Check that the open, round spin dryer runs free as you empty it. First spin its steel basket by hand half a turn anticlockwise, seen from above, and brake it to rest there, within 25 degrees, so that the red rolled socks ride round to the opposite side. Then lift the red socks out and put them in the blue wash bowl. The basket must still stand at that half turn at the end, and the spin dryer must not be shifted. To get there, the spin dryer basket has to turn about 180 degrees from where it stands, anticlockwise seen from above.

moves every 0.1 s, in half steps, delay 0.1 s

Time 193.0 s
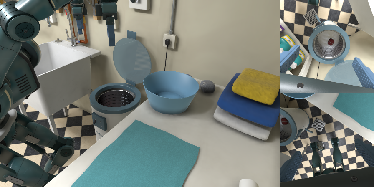C532 R472553427501600501519501402110e415530390 L415572527500600500481500598110e345537546

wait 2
L499500504
L498500513500500497500
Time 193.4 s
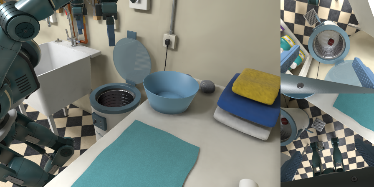C532 R472553427501600501519501402110e415530390 L415572527500600500481500598110e345537546

L498502523498498496500e485508507
L497504532496498495500e483508507
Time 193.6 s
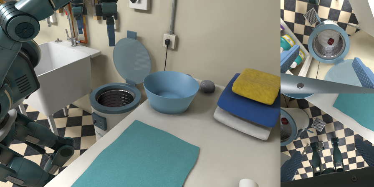C532 R472553427500600501519501402110e415530390 L415573530502600499481501598110e343538547

L494504540497498493500e478514511
L492506546496498492500e474518513
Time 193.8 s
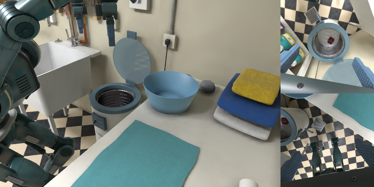C532 R472553427500600501519501402110e415530390 L414573534504600498480503598110e341539548

L492510553496498492500e472522515
L489516561496500492500e471526517
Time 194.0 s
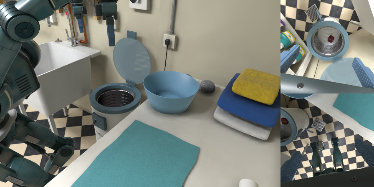C532 R472553427500600501519501402110e415530390 L414574540508600496479505598110e338542550

L487520567495500489500e467530519
L485526570495500489500e466536520
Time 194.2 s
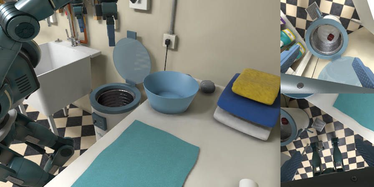C532 R472553427500600501519501402110e415530390 L412576548512599494480508598110e334545552

L484534572492502490500e469540520
L484544572492504490500e471546521
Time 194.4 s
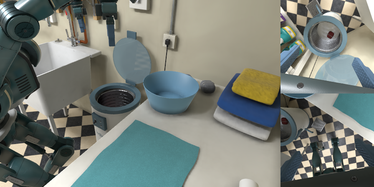C532 R472553427500600501519501402110e415530390 L410580556516598491481512597110e331550554

L485554570495506489500e472552522
L485562567495506489500e477556523
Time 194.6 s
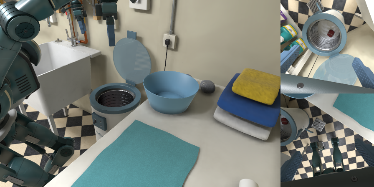C532 R472553427500600501519501402110e415530390 L409585564520597488484516597110e328556557

L488572562494510491500e482558522
L494582554495514494500
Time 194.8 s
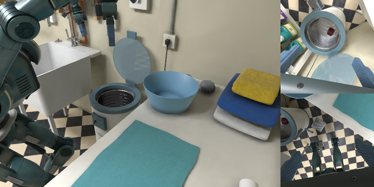C532 R472553427500600501519501402110e415530390 L407593571523596484488519597110e326562560

L501590547496516492500
L506594536497520493500e503566519
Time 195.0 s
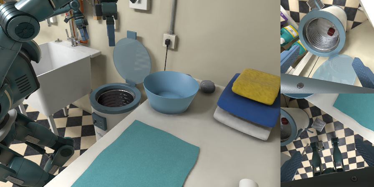C532 R472553427500600501519501402110e415530390 L407603576525595481494521598110e325569562

L514598525499524494500e515568520
L524602514499528494500e522564518
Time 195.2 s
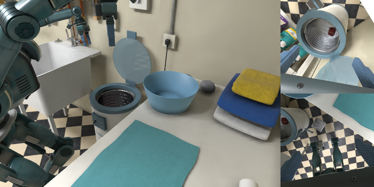C532 R472553427500600501519501402110e415530390 L408614580525594478504522597110e327577564

L531604505501532496500e530562516
L536600494504534498500e537554514
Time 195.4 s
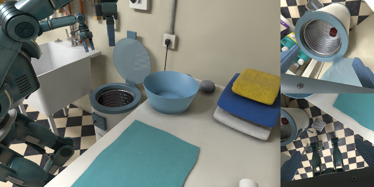C532 R472553427501600501519501402110e415530390 L412626580524594474516522596110e330584566

L543594484507538497500
L546588479509542497500
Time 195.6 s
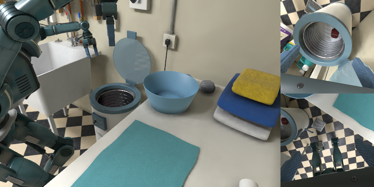C532 R472553427501600501519501402110e415530390 L417636579522594473530520593110e335590567

Re502500501 L552582475511544498500e557536506
L554572472514546498500e564526503
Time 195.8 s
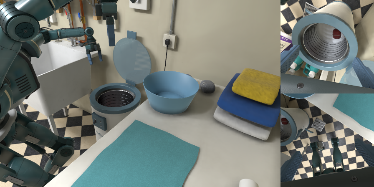C532 R472553427500600501519501402110e415530390 L421645576518595473544517588110e341594568

L561566469518554498500e570518500
L557558471520552499500e570510498
